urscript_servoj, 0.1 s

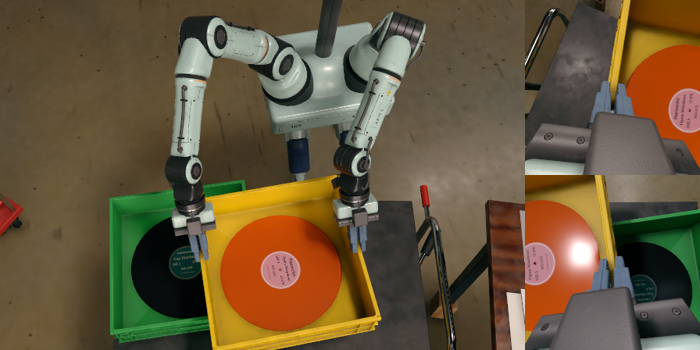R joints 48 15 23 94 1 25 -37, 446 -444 226, 58 0 -81, 0 -100 0, 10. L joints -49 42 -20 85 -46 35 63, 497 -74 224, 58 0 -82, 0 -100 0, 10. Torso joints 280. Camera 964 -365 1466, -49 7 -87, 19 98 -2
servoj([0.8404, 0.2632, 0.4072, 1.6350, 0.0193, 0.4416, -0.6473]) # right
rq_move(228) # right
servoj([-0.8489, 0.7405, -0.3512, 1.4807, -0.8075, 0.6081, 1.0984]) # left
rq_move(229) # left
set_torso([0.280])

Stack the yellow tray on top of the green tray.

servoj([1.0398, 0.2753, 0.4717, 1.5745, 0.1593, 0.5163, -0.8676]) # right
rq_move(255) # right
servoj([-0.9530, 0.8107, -0.3423, 1.4323, -0.8082, 0.6652, 1.1883]) # left
rq_move(255) # left
